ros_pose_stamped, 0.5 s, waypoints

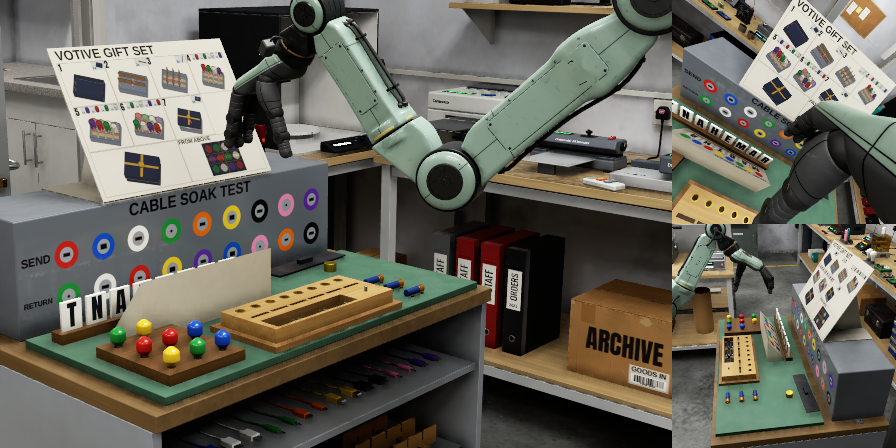R 669 242 328, 0 0 -100, 100 0 0, 115, tips 19 -13 148, 27 125 149, 5 126 150, -16 126 145. Base. Camera -718 1423 627, 69 -68 -24, -70 -71 1
pose: {position: {x: 0.6689, y: 0.2415, z: 0.3278}, orientation: {x: 0.707, y: 0.707, z: 0.002, w: 0.000}}
gripper: {position: 0.1152}
thumb: {thumb_x: 0.0193, thumb_y: -0.0128, thumb_z: 0.1476}
index: {index_x: 0.0273, index_y: 0.1251, index_z: 0.1491}
middle: {middle_x: 0.0051, middle_y: 0.1257, middle_z: 0.1499}
ring: {ring_x: -0.0163, ring_y: 0.1261, ring_z: 0.1455}
base: {forward: 0.0000, left: 0.0000, turn_left: 0.000}

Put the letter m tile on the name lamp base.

pose: {position: {x: 0.6721, y: 0.2442, z: 0.3256}, orientation: {x: 0.707, y: 0.707, z: 0.000, w: 0.000}}
base: {forward: 0.0828, left: 0.0075, turn_left: 0.185}
